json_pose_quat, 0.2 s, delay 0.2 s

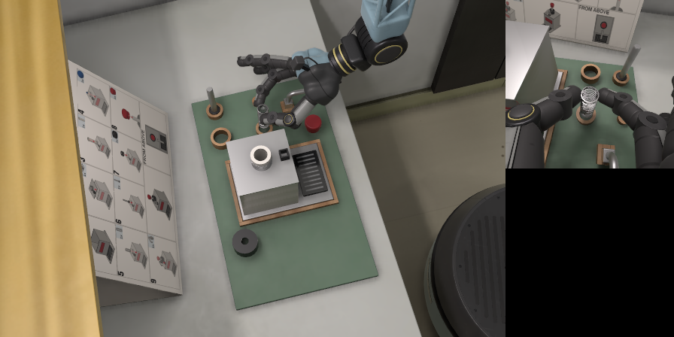R 769 -127 104, 80 27 -54, 34 -94 4, 18, tips 0 -22 176, 30 108 170, 0 19 178, -30 108 169. Camera 670 555 1307, 9 -41 -91, -100 -6 -7
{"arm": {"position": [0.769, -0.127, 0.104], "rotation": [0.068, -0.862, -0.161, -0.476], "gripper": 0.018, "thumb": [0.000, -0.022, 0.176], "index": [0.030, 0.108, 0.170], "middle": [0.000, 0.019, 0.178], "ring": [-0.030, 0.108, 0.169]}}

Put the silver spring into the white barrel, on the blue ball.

{"arm": {"position": [0.767, -0.094, 0.188], "rotation": [0.055, -0.866, -0.132, -0.479], "gripper": 0.003, "thumb": [0.000, -0.011, 0.171], "index": [0.030, 0.100, 0.174], "middle": [0.000, 0.003, 0.171], "ring": [-0.030, 0.099, 0.175]}}
